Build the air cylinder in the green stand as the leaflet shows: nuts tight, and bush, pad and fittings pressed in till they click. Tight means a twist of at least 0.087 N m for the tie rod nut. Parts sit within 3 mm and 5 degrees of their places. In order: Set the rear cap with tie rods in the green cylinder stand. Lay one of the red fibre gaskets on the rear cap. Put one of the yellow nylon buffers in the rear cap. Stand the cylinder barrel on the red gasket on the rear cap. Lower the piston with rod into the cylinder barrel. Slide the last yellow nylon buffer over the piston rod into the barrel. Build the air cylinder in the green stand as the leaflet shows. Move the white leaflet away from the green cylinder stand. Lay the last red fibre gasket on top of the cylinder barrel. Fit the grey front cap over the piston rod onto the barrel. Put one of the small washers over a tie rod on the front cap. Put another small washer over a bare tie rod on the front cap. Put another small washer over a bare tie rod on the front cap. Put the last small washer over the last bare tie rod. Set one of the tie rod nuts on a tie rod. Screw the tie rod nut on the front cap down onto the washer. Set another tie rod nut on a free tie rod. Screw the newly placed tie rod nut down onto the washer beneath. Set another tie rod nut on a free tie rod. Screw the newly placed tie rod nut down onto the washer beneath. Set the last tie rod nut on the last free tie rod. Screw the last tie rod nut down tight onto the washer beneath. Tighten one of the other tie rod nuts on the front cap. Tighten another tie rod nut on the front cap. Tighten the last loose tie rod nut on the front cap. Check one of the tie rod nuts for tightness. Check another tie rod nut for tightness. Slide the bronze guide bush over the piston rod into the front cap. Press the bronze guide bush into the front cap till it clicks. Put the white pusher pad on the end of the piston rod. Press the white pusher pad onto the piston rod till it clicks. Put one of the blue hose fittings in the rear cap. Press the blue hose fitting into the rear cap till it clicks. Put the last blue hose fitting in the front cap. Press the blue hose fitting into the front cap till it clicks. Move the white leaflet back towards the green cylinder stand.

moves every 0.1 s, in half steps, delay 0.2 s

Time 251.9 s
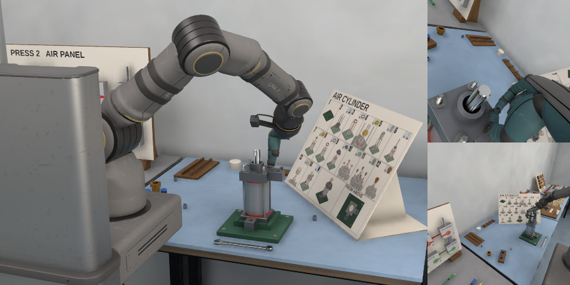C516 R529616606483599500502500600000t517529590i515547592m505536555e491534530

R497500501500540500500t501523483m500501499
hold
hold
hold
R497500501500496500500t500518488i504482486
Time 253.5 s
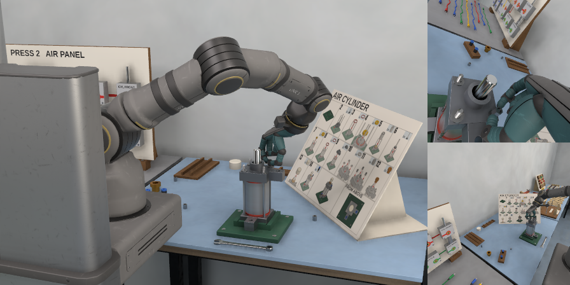C516 R528616606486599492450500586008t517524590i515553591m505537556e502546537

R497498503498446499500m500500503
R497498501500474500500
hold
hold
hold
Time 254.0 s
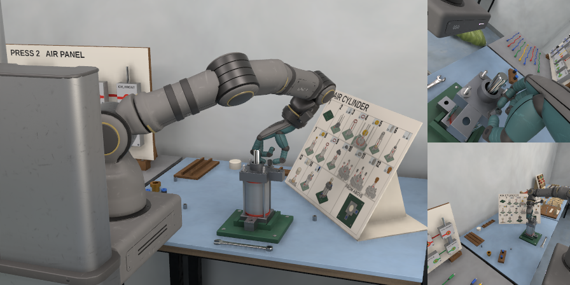C516 R528616606495599484406500533007t515525590i515554591m505537562e506554551

R500500500500498500500t500504500i500495500
R500500500500496500500
R500500500500494500500
R498500499498494499500t500497500i501495500
Rt500498500i500499500
R499500502500500500500t501509495i502491495m500500499
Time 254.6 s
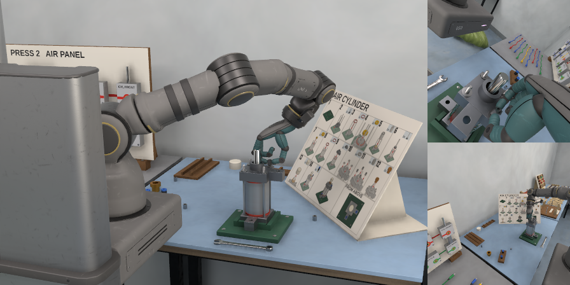C516 R528616606495599484405500530003t514528591i515550592m505537562e506554552

R502500501500512500500t503519489i504484488m500500497e503504488
R502500501500528500500t502517491i503486490
R503498499500562500500t501513494i502488493m500500497
R503498499500594500500i503487492m500500497
R503500497500622500500t501516491i503485490
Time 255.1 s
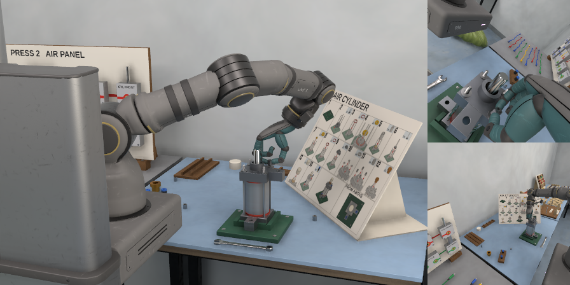C516 R528616606495598484406500534001t516529590i515548591m506537560e506554551

R502500494500636500500t502518489i504482487m500500497
R502500494502642501500t502520487i505481485
R502500494502640501500t502522485i505479483m500500497
R501500494502634501500t503524482i506477480
R500500496500622500500m500500498
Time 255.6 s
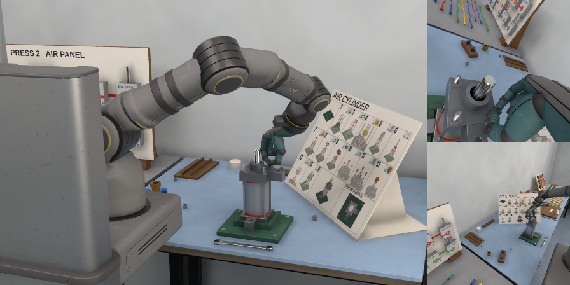C516 R529616606484599493462501593000t516529590i515548591m506537556e498542533

R499500497500598500500m500501498
R498500499500570500500
R497500501500540500500
hold
R499500502500506500500
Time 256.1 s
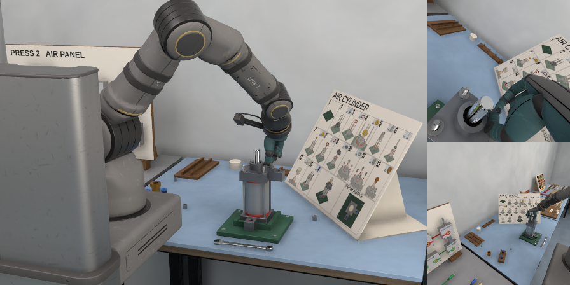C516 R529616606484599507539500592000t516530590i515548592m506537553e483526531

R499500502
hold
Rt501519487i504481485
R499500502500496500500t500507496i501493496
R499500502500488500500t500499500i500501500
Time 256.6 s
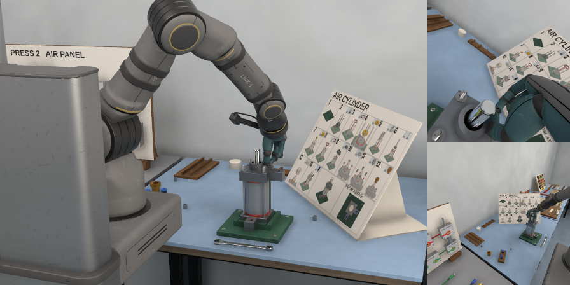C516 R529616606486599509550499586000t516530591i515548592m506538553e481525532

R499500502498460499500t500498500
R499502502497430501500t500498500i500502500
R501502503497398501500t500497500i500502500
R501502503499380502500t500495500i499505500m500500501
R498500504500368500500t499497500m500499505
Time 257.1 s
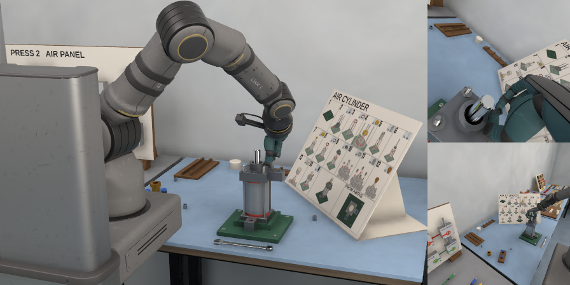C516 R528616606484599504526500597004t516528591i515550592m506538553e485528530

R496500505500362500500t499499500e578594555
R496498505500362500500m500500505
R496498505497368501500i500500499m500500505
R495498502497386501500m500500505
R495498502497410501500
